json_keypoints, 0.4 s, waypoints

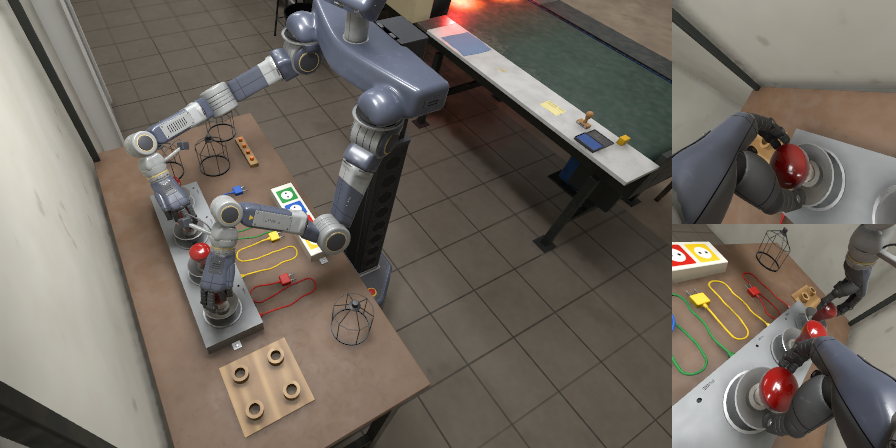R 575 0 144, -1 0 -100, -23 97 0, 61, tips 15 9 125, 24 85 126, 7 85 126, -10 40 66, -21 39 59. L 575 291 144, 1 -1 -100, -62 -78 0, 62, tips 15 -9 124, 24 -85 126, 7 -85 126, -10 -40 66, -22 -39 59. Base. Camera 610 877 1117, -34 -52 -78, -88 48 6
{"right": {"points": [576.3, 0.3, 264.4, 584.7, -39.9, 144.5, 566.2, 39.5, 144.4], "thumb": [15.2, 8.5, 124.6], "index": [23.5, 85.0, 125.6], "middle": [6.7, 85.0, 125.9], "ring": [-9.7, 40.1, 66.0], "little": [-21.4, 39.4, 59.1]}, "left": {"points": [574.1, 291.9, 263.9, 549.5, 259.1, 143.9, 600.1, 323.1, 143.8], "thumb": [15.2, -8.5, 124.5], "index": [24.1, -85.1, 125.8], "middle": [6.6, -85.1, 125.6], "ring": [-10.0, -40.3, 66.1], "little": [-21.6, -39.2, 59.3]}, "base": [0.0, 0.0, 0.000]}

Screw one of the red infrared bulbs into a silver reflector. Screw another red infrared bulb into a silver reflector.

{"right": {"points": [575.1, 0.6, 265.6, 592.5, -36.5, 145.6, 556.8, 37.3, 145.6], "thumb": [15.0, 8.6, 124.6], "index": [23.5, 84.9, 125.6], "middle": [6.8, 84.1, 126.0], "ring": [-9.7, 40.2, 65.8], "little": [-21.3, 39.4, 59.1]}, "left": {"points": [574.7, 291.2, 263.4, 556.8, 254.4, 143.3, 592.6, 328.5, 143.5], "thumb": [15.3, -8.4, 124.5], "index": [24.2, -85.3, 125.8], "middle": [6.5, -85.3, 125.6], "ring": [-10.0, -40.3, 66.0], "little": [-21.1, -39.3, 58.8]}, "base": [-0.3, -0.1, 0.000]}
